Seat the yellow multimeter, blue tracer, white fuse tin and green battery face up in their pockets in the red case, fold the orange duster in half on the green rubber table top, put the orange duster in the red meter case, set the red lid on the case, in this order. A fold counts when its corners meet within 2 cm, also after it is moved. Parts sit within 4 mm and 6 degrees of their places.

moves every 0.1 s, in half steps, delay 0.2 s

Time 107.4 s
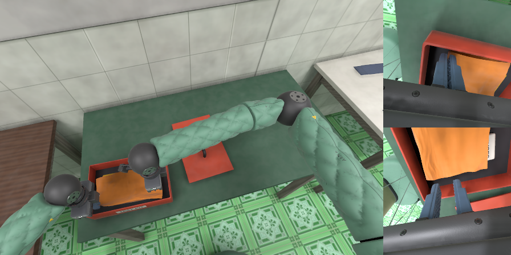C557 R466676311500600500480500598022e588627352 L406689288500600500480500598002e353619175

R550496594e566492506
R540498574
R530498552
R518498529
R509500512
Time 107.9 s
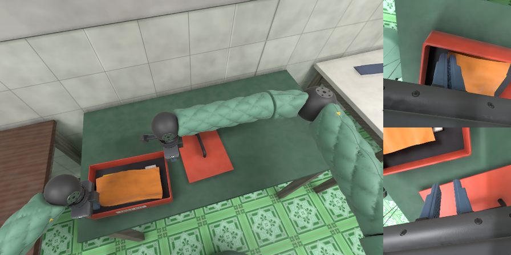C557 R478676333500600499480500598022e602626353 L406689288500600500480500598002e353620175

hold
hold
hold
R503498499500500500540 L503498499500500500520
R503498499500500500540
R501500498500500500540
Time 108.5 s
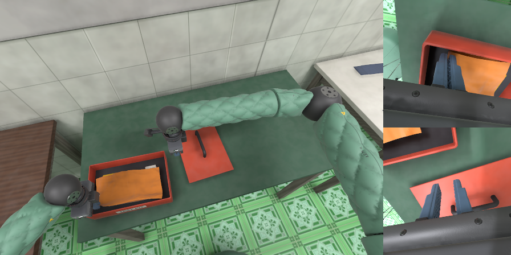C557 R480676337500600500480500598022e605626353 L406689288500600500480500598002e353620175

R501500498500500500532
hold
hold
L501488498
L503468499
L501448505e498488503
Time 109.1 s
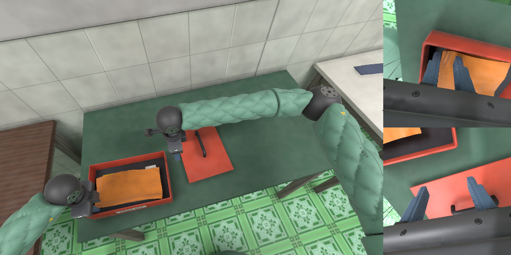C557 R480676337500600500480500598065e605626353 L406689288500600500480500598022e353620175

L498436515e498486515
L495432532e499484530
L494438547e497486545
L492446551e498486552
L493460540e498490543
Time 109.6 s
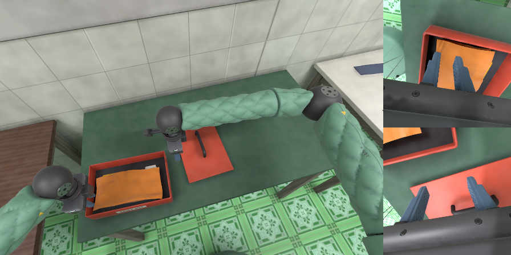C557 R480676337500600500480500598065e605625353 L405675293500600500480500598022e353616180

L495476525e500490528
Le499496513
hold
hold
L503498499
